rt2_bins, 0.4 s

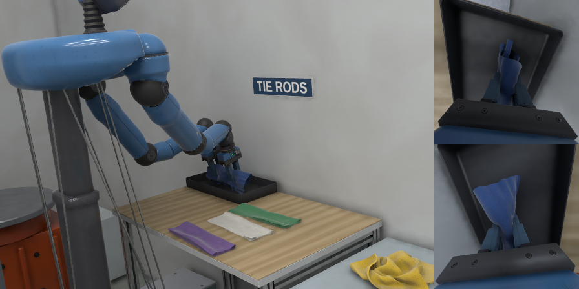R 631 101 929, 19 0 -98, -98 1 -19, 27. L 632 225 928, 19 0 -98, 98 0 19, 29. Base. Camera -689 -1557 1544, 59 78 -22, 78 -61 -9

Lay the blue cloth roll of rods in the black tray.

0 114 128 114 128 137 127 192 114 128 115 128 137 126 191 128 128 128
